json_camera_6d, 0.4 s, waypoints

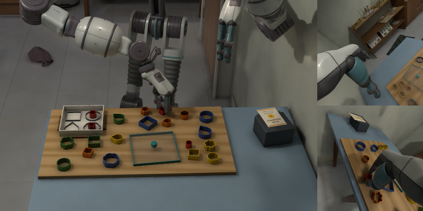R 18 9 2139, -1 81 59, 68 44 -59, 10, tips 21 36 153, 24 79 155, 8 54 93. L 212 -187 1636, -1 81 58, 27 -56 79, 119, tips 21 13 152, 30 -130 154, 6 -130 154. Base. Camera 2077, 1 -81 -58
{"right": {"position": [0.018, 0.009, 2.139], "rotation": [0.735, -0.389, 0.555, 0.678, 0.437, -0.591], "gripper": 0.010, "thumb": [0.021, 0.036, 0.153], "index": [0.024, 0.079, 0.155], "middle": [0.008, 0.054, 0.093]}, "left": {"position": [0.212, -0.187, 1.636], "rotation": [-0.964, -0.162, 0.211, 0.265, -0.558, 0.786], "gripper": 0.119, "thumb": [0.021, 0.013, 0.152], "index": [0.030, -0.130, 0.154], "middle": [0.006, -0.130, 0.154]}, "base": [0.000, 0.000, 0.000]}

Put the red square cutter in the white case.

{"right": {"position": [0.018, 0.009, 2.139], "rotation": [0.735, -0.390, 0.555, 0.678, 0.437, -0.591], "gripper": 0.000, "thumb": [0.021, 0.042, 0.152], "index": [0.024, 0.072, 0.154], "middle": [0.009, 0.054, 0.088]}, "left": {"position": [0.212, -0.187, 1.636], "rotation": [-0.964, -0.162, 0.211, 0.265, -0.558, 0.786], "gripper": 0.119, "thumb": [0.021, 0.013, 0.152], "index": [0.030, -0.130, 0.154], "middle": [0.006, -0.130, 0.154]}, "base": [0.000, 0.000, 0.000]}
